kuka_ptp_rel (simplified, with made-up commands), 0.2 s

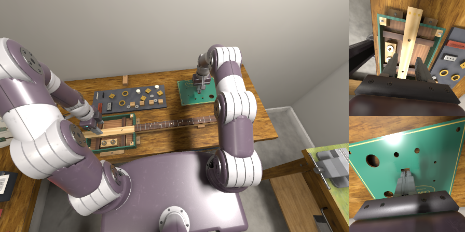R joints 6 62 11 65 0 42 -6, 568 -238 35, 0 0 -100, 0 100 0, 3. L joints 22 26 18 117 0 19 -113, 356 310 108, -2 -1 -100, 100 0 -2, 47. Torso joints 794. Base. Camera 7 -8 782, 47 -6 -88, -14 -99 0

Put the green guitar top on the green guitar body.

R: PTP_REL {A1 -0.03, A2 -2.28, A3 -0.12, A4 1.32, A5 -0.01, A6 1.05, A7 0.03}
R: GRIP(16.0)
L: PTP_REL {A1 0.06, A2 -0.08, A3 0.03, A4 0.10, A5 0.04, A6 -0.08, A7 -0.10}
